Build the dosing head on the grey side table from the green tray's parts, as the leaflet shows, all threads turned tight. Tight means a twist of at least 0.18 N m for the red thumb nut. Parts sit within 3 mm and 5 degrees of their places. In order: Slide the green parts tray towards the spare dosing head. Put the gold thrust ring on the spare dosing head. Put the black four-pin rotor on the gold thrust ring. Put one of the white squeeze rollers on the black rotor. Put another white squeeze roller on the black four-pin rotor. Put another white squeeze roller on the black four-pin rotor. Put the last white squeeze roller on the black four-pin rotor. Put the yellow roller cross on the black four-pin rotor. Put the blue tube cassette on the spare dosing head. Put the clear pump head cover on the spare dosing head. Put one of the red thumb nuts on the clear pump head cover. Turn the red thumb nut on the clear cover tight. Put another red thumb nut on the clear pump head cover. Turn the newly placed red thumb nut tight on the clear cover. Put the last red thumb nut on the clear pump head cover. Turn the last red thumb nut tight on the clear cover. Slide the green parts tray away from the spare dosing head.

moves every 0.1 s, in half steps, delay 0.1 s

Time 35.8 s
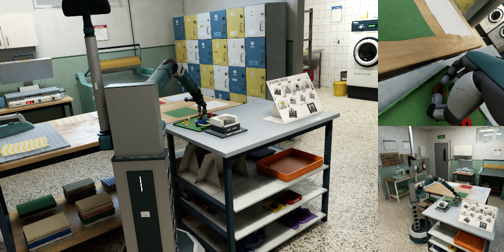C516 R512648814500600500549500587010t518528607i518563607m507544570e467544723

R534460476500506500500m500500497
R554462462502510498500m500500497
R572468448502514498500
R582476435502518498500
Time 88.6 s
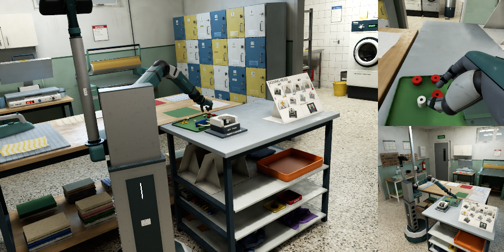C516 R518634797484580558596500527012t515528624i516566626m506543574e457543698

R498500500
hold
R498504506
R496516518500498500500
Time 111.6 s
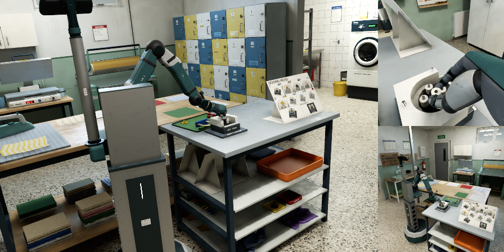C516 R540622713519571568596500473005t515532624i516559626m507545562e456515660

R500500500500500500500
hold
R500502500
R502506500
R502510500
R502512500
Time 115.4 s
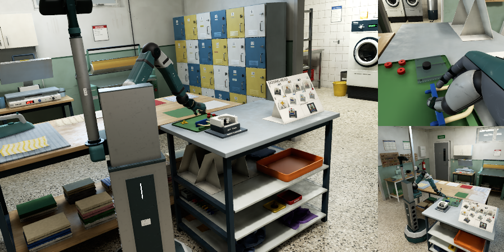C516 R504628756491576565599500514012t515528625i515566626m507544574e448518678

R422522557498480500500
R432518546498484500500
R444512536498486500500
R458508526498490500500
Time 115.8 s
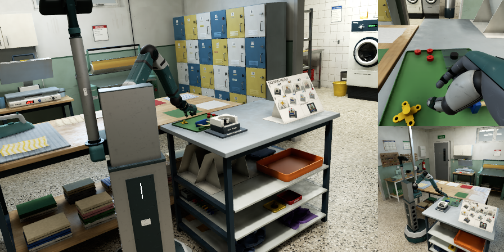C516 R488633767482577561596500528012t515528625i515566626m507544574e444521684

R472506516500494500500
R486504508
hold
hold
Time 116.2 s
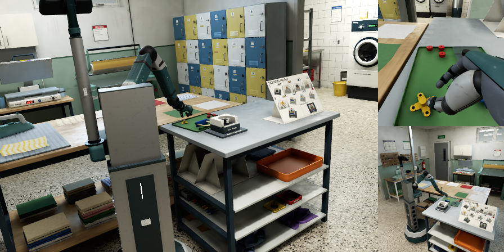C516 R482634771479578560594500533012t515528625i515566626m507544574e442522687

hold
R494510514500498500500
R490522526500496500500
R488530532500494500500
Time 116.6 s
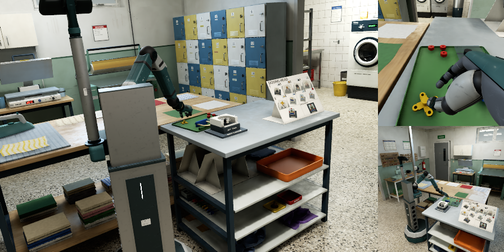C516 R481636773478577560594500534012t515528625i515566626m507544574e442522687

R490528526
R492528518500498500500
R494528508500498500500
R498524504
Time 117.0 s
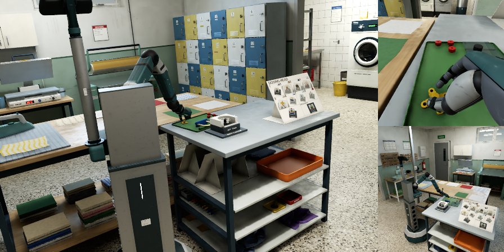C516 R479642778477577559593500536012t515528625i515566626m507544574e443528693

R500518500
hold
hold
R500500500
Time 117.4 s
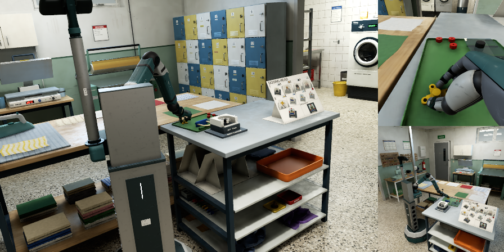C516 R479645778477577559593500537012t515528625i515566626m507544574e444530695

hold
Rt500505500i500494500
hold
Rt500505500i501493500
Rt500505500i501493500
Rt500502499i500497499
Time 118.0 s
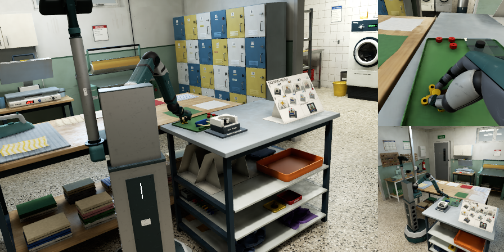C516 R479645778477577559593500537005t515532625i516560626m507544574e444530695

Rt500506498i501494497m500500499
Rt501510497i502490496m500500497
Rt501511496i502489496
R500498500m500500497
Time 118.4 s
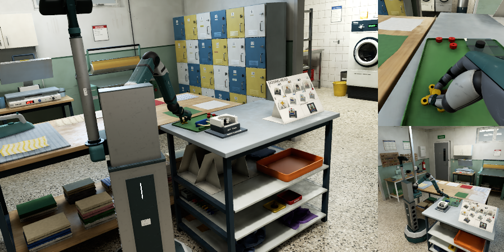C516 R479645778477577559593500537003t515533624i516559625m507544572e444530695

R500484500m500500497
R504468498t501510497m500500497
R518450490500504500500m500500497
R536442480500508500500
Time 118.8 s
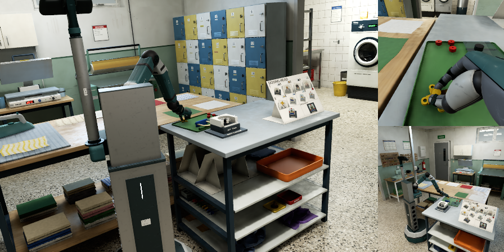C516 R479641778477578559593500536003t516533624i516559625m507544568e443528693

R560444466500512500500m500500497
R580454451498516498500
R590464441498518498500m500500497
R592470435500520500500
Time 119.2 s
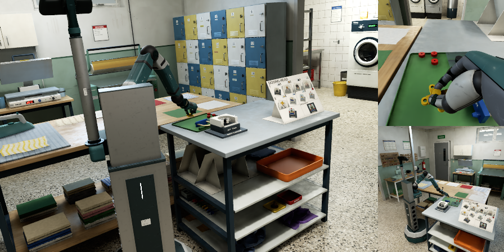C516 R493630770483578560596500528003t516533624i516559625m507544565e444522685

R592474431500520500500
R592474427498520498500m500501498
R589474423498520498500
R585474419498520498500
